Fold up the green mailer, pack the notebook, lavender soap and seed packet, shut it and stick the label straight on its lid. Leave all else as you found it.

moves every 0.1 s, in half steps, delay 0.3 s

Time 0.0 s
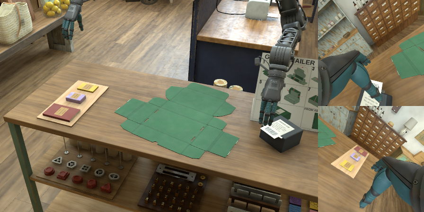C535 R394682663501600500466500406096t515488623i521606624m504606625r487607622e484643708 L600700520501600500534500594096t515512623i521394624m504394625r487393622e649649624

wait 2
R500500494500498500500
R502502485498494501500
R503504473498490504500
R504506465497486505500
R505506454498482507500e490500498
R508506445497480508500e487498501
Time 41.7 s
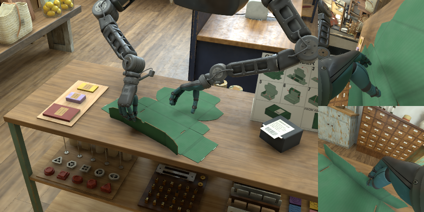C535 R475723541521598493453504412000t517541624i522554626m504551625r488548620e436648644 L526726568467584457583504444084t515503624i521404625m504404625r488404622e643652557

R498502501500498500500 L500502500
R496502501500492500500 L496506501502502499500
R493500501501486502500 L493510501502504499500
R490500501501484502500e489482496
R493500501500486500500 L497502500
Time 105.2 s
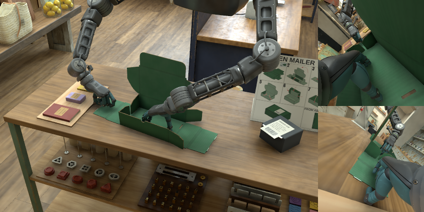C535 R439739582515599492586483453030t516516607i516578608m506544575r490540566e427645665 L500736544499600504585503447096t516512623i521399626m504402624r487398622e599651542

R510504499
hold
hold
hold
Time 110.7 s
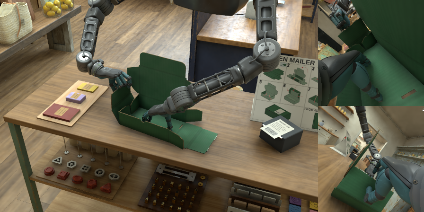C535 R466708568552580471571441461030t516516607i516578608m506544575r490540566e427646668 L500736544498600504585503447096t515512623i521399626m504402624r487398622e599651542

R540512481502500506500
R537518484502500506500
R528528489505500506500
R519536491504500505500
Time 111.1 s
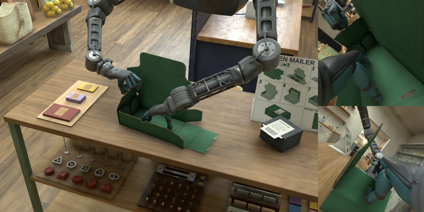C535 R475707562547584474574446460031t516515607i516578608m506544575r490540566e427645664 L500736544498600504585503447096t516512623i521399626m504402624r487398622e599651542

R510544496
R505544503
R501530504
hold
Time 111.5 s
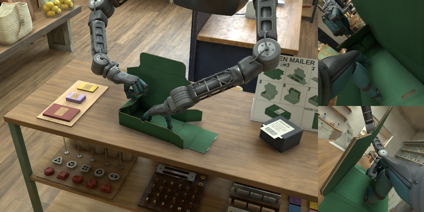C535 R481712559544587476576450459030t516516607i516578608m506544575r490540566e429647659 L500736544499600504585503447096t516512623i521399626m504402624r487398622e599651542

Rt499496500
R498508507
R488488513496500493500t499496500
R473468521495500488500
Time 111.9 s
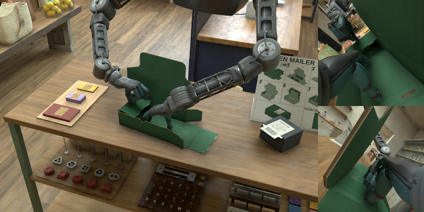C535 R482716559543587476577451458028t516518607i516578608m506544575r490540566e431649658 L500736544499600504585503447096t516512623i521399626m504402624r487398622e599651542

R457462530492500485500
R445466535492500485500
R432480541494500487500t500500499
R423492546494498490500
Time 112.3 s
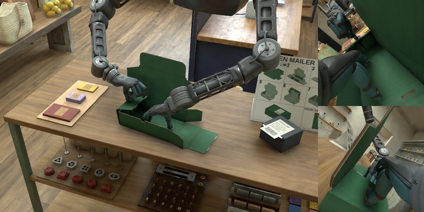C535 R479713560545585475575448459032t515514607i516578608m506544575r490540566e430648661 L500736544499600504585503447096t516512623i521399626m504402624r487398622e599651542

R416506550495498491500t501501500
R413516552498500491500t501501500
R414526551498500494500
R416538550498500494500
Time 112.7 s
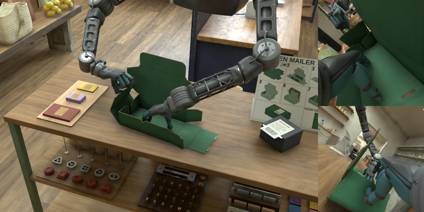C535 R465708568553580470570439462032t515514607i516578608m506544575r490540566e427646669 L500736544499600504585503447096t515512623i521399626m504402624r487398622e599651542

R422552547498500494500
R433558542
R461540526
R487516509
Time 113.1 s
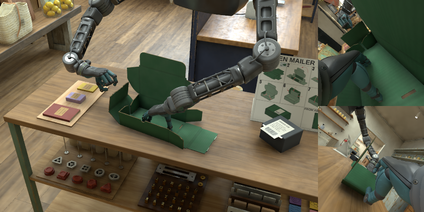C535 R446713579557576468567435464031t516515607i516578608m506544575r490540566e428647671 L500736544499600504585503447096t515512623i521399626m504402624r487398622e599651542

hold
hold
hold
hold
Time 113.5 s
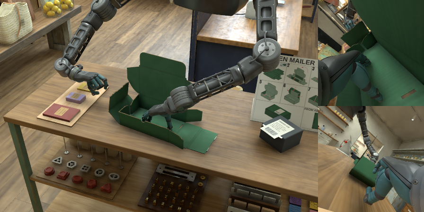C535 R437721584558575467565433464031t516515607i516578608m506544575r490540566e431651665 L500736544499600504585503447096t515512623i521399626m504402624r487398622e599651542

R501500502
hold
R501500502
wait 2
Rt500500501i499501502
Rt501496508i498507510
Rt501487515i498517516
Rt498478515i500521514
Rt499478508i501516507
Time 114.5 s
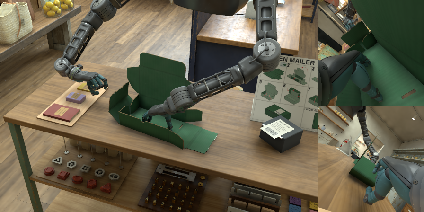C535 R437721584558575468566434464031t516515607i516578608m506544575r490540566e431650665 L500736544499600504585503447096t515512623i521399626m504402624r487398622e599651542

hold
Rt500493499i501504499
hold
hold
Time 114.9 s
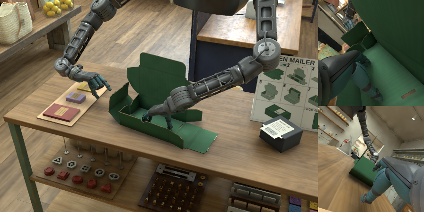C535 R437721584558575468566434464063t515495624i515602625m506544575r490540566e431650665 L500736544499600504585503447096t515512623i521399626m504402624r487398622e599651542

hold
R518500493t499513501i499489501
R534498484t499516501
R540498481t500515501i500487501
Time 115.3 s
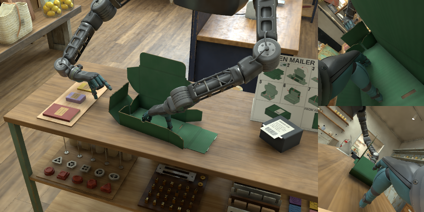C535 R437721584558575468566434464072t516488623i516605624m506544575r490540566e431650665 L500736544499600504585503447096t515512623i521399626m504402624r487398622e599651542

R537496481t500512500i500487500
R537496481499500498500t500513500i500487500
R537496481t500513500i500488500
R537494484t500512500i500488500
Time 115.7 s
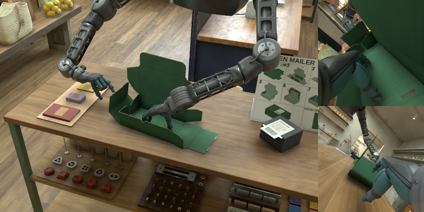C535 R442720581558575468566434464051t515503624i515594625m506544575r490540566e431651666 L500736544499600504585503447096t515512623i521399626m504402624r487398622e599651542

R532494485t501506500i501492500m500500499r500500499
R531494486500500497500t501517497i502481497m500500497r500500497
R532492485t503530491i504471491
R531494486t502530490i503472490m500500497r500500497
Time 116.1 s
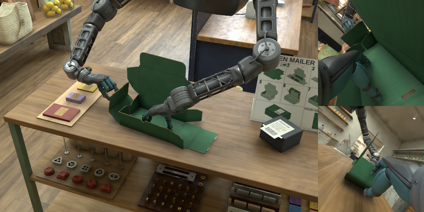C535 R450719576558574467565433465029t515517624i515578625m506544575r490540566e431651666 L500736544499600504585503447096t516512623i521399626m504402624r487398622e599651542

R528496489t499489502i498513503m500500502r500500502
R528496489
R528498489499500498500
R525500489i499511502
